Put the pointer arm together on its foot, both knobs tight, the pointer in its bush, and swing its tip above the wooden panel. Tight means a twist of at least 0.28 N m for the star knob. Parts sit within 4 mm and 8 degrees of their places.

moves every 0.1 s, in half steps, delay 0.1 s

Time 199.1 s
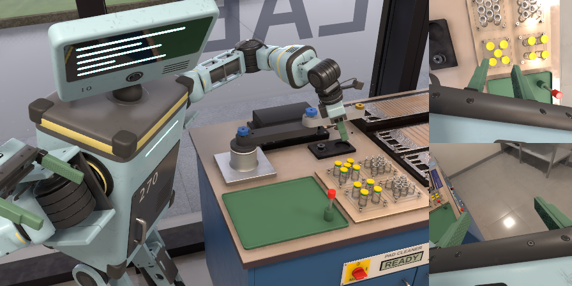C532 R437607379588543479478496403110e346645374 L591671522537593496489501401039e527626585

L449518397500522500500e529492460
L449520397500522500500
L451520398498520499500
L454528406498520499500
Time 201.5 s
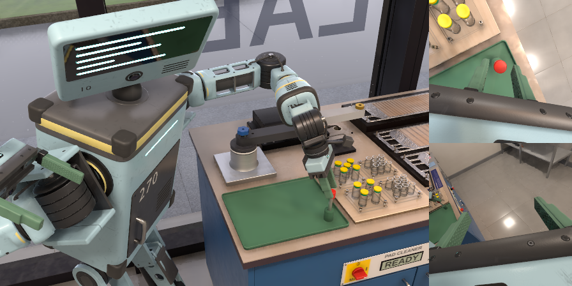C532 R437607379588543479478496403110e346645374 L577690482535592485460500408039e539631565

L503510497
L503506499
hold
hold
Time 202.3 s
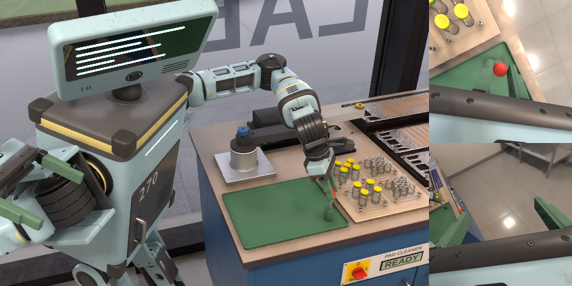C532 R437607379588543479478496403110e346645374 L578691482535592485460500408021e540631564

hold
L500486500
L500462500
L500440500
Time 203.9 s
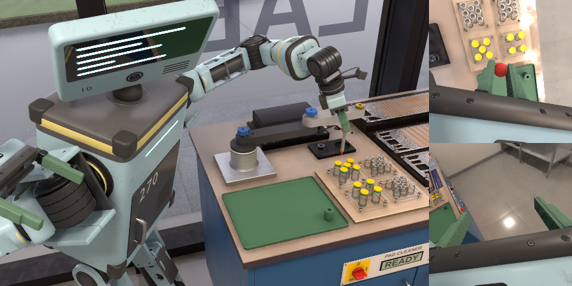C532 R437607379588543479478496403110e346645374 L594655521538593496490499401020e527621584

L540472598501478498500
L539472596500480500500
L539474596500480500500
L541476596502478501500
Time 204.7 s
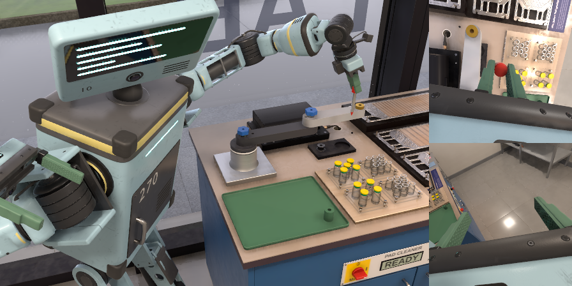C532 R437607379588543479478496403110e346645374 L611646564537593507521499402020e523619588

L525500560500486500500e506494491
L516498535e505496493
hold
L502504501
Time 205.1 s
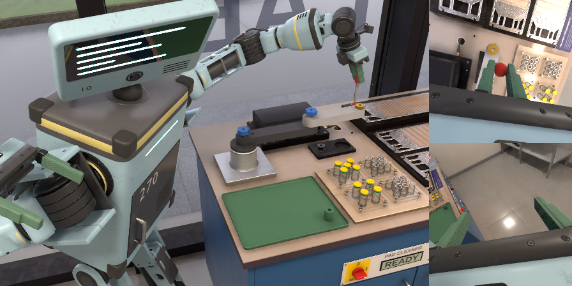C532 R437607379588543479478496403110e346645374 L615645575536593510529499404020e524619587

hold
hold
L508500507501498498500
L522500520501496498500
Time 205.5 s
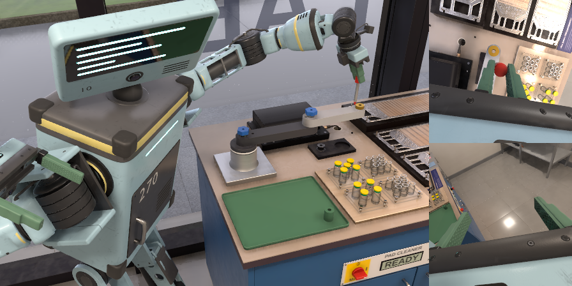C532 R437607379588543479478496403110e346645374 L615645575536593510529499404020e524619587

L530502527
L528506527501498498500
L518510518
L507516509
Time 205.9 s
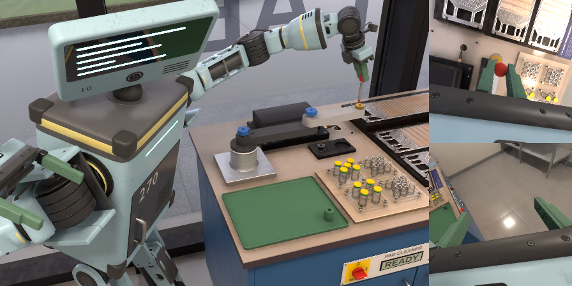C532 R437607379588543479478496403110e346645374 L621646580537592511531499405020e527619583

L502514501
L500508500
L500502500
hold
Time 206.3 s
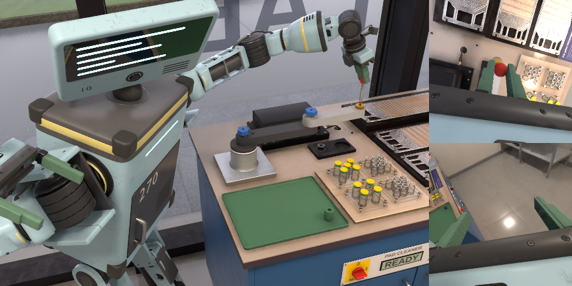C532 R437607379588543479478496403110e346645374 L622649581537592511531499405020e527620584

hold
L500506500
L502518501
L502530501
L500540500498498499500
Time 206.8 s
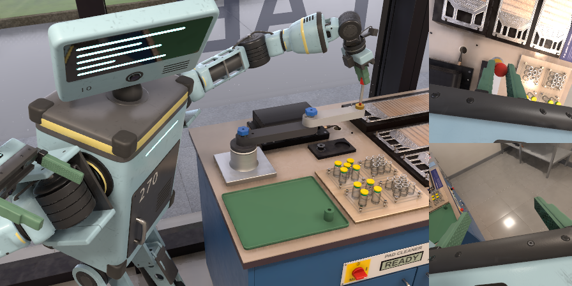C532 R437607379588543479478496403110e346645374 L622651581537592511531499405020e527621584

L499548502
L499556502
L500556500
L500550500
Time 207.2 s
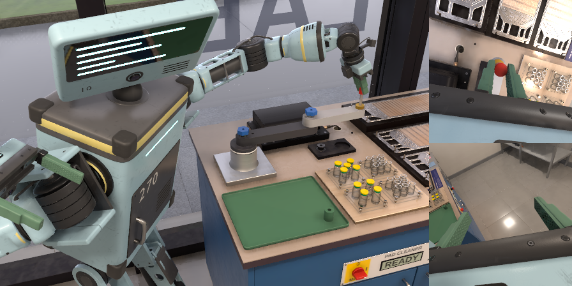C532 R437607379588543479478496403110e346645374 L622662581538592511532498405020e526626587

L500538500
L498526499e496502505
L500514500
L500504500
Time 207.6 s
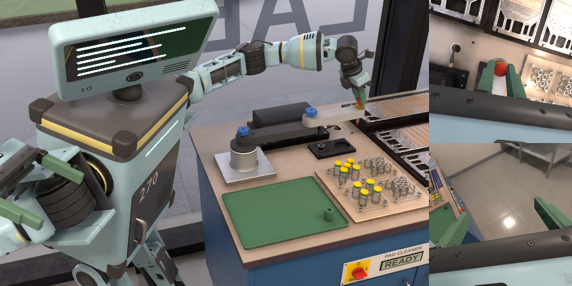C532 R437607379588543479478496403110e346645374 L622670581538592511532499405020e525627587

hold
hold
L501500498
L501500492500502500500
L506500481500504500500
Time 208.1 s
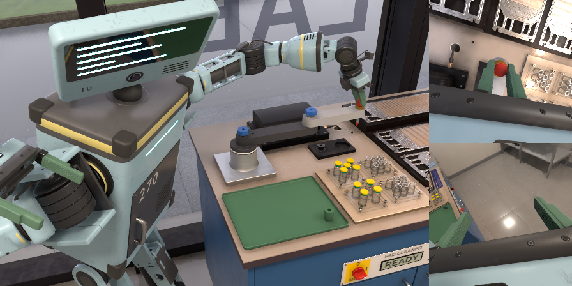C532 R437607379588543479478496403110e346645374 L622670581538592511532498405020e526627587

L508498464500506500500
L510498448500508500500
L513498432500512500500
L511500420498514499500
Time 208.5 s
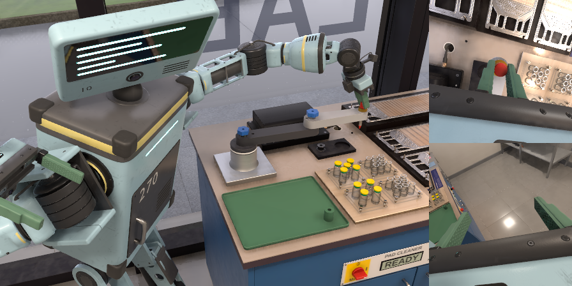C532 R437607379588543479478496403110e346645374 L624670572538592509527499404020e529627584

L509500413498514499500
L504500415500514500500
L502500415500516500500e518492473
L498500415500516500500e514492476
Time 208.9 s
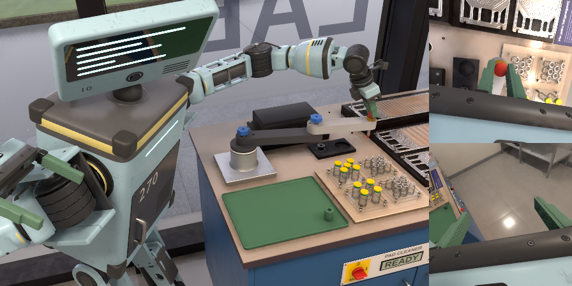C532 R437607379588543479478496403110e346645374 L625670554539592505516499401020e532626578

L493498415498514499500e513494477
L491500416497514501500e514496476
L487500415499516502500
L484500416500516500500
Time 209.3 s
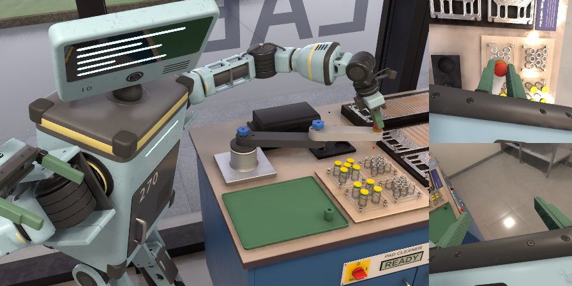C532 R437607379588543479478496403110e346645374 L624669536539592500505498400020e536625572

L479500418500514500500
L476500421500514500500
L478500433500512500500
L481500445497510501500
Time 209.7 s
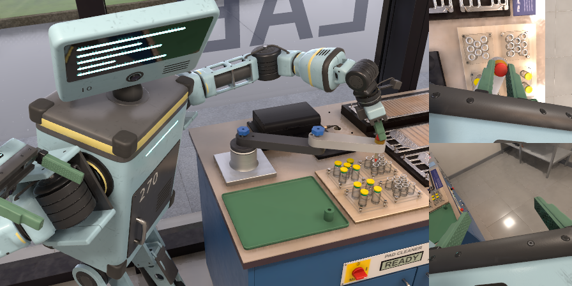C532 R437607379588543479478496403110e346645374 L620669519540592497494499400020e538625568

L485500462497508501500
L491500475500506500500e503492493
L495500487
hold
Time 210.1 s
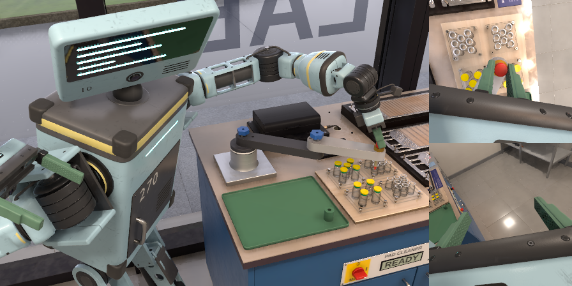C532 R437607379588543479478496403110e346645374 L617670511539592495489499401020e539624566

hold
hold
L500500500500500500522
hold
hold
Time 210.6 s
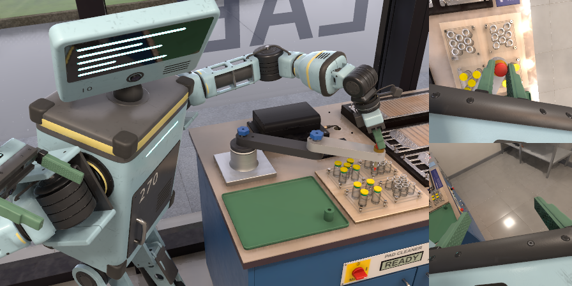C532 R437607379588543479478496403110e346645374 L617669511539592494489499401032e539624566

hold
L498490499
L496472498
L490454498
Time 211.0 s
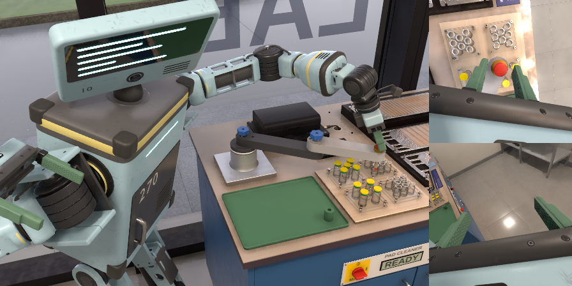C532 R437607379588543479478496403110e346645374 L617668511539592494489499401042e538623566

L478444500
L464440503
L448440507
L436442509
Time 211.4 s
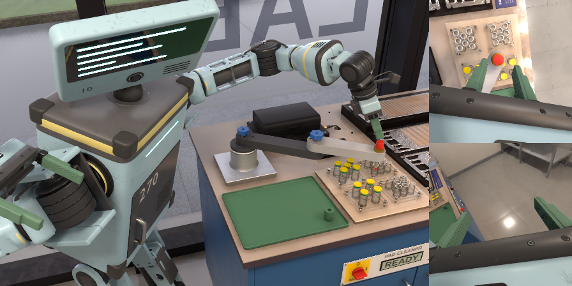C532 R437607379588543479478496403110e346645374 L611656511539592494489498401042e536619570

L433446510e476476533
L445454508
L461466506
L477482504
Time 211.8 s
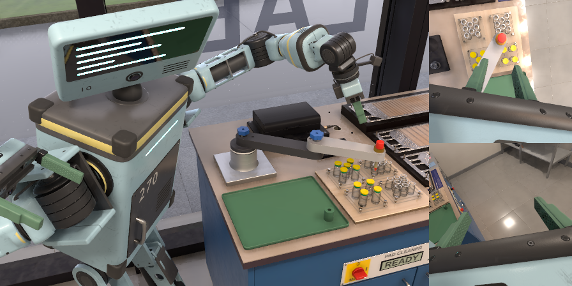C532 R437607379588543479478496403110e346645374 L598645513540592494489498401042e531615576

L490492503
hold
hold
L501500498
hold
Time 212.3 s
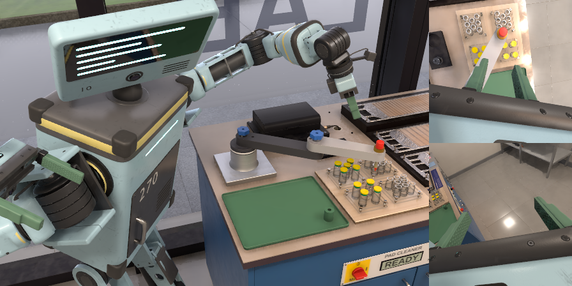C532 R437607379588543479478496403110e346645374 L596643513539592494489498401042e531615577

hold
hold
L501500498
hold
hold
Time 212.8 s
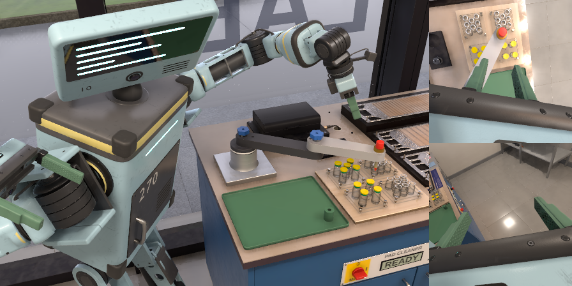C532 R437607379588543479478496403110e346645374 L596643513539592494489498401042e531615576

hold
hold
hold
hold
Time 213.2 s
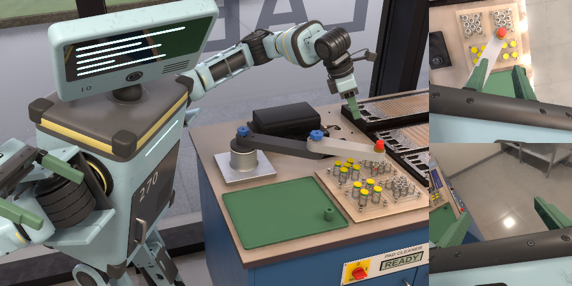C532 R437607379588543479478496403110e346645374 L596643513539592494489498401042e531615576

hold
hold
hold
hold
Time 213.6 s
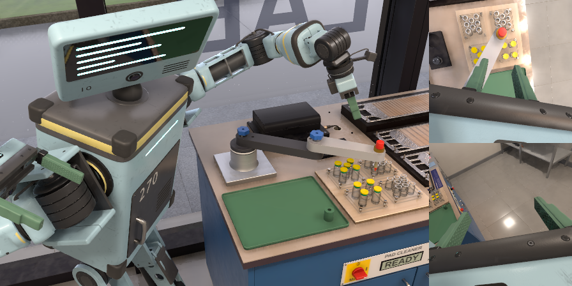C532 R437607379588543479478496403110e346645374 L596643513539592494489498401042e531615576

done
